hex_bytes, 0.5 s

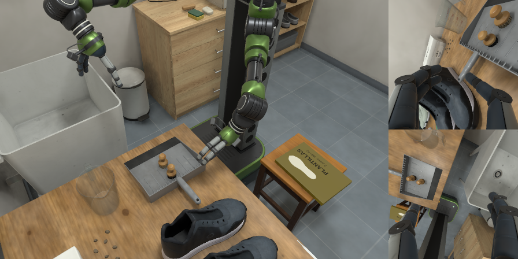R -307 562 764, 0 100 0, -89 0 45, 126, tips 0 -75 146, 12 74 147, -12 74 147. L 32 768 578, -71 44 -55, 15 86 48, 44, tips 0 31 145, 12 -30 146, -12 -30 146. Camera 918, 0 73 68, 100 0 0

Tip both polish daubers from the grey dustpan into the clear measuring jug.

8008008008008008000008008008008008008008008008007F885A8688068B7913A64800800800800800800800800800
